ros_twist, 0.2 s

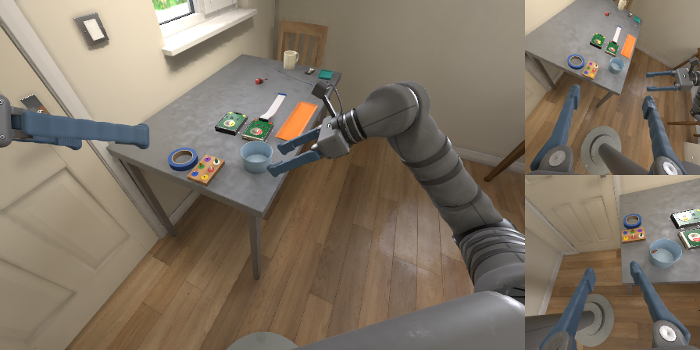R 465 -150 258, 36 67 -65, 85 -53 -7, 71. L 405 148 420, 58 -47 -67, -45 -87 22, 124. Camera 97 -18 625, 65 -16 -74, -23 -97 0

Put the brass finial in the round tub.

right_twist: {linear: {x: 0.168, y: 0.141, z: -0.091}, angular: {x: -0.23, y: 0.17, z: -0.23}}
right_gripper: {position: 0.062}
left_twist: {linear: {x: 0.000, y: 0.000, z: 0.000}, angular: {x: 0.00, y: 0.00, z: 0.00}}
left_gripper: {position: 0.124}
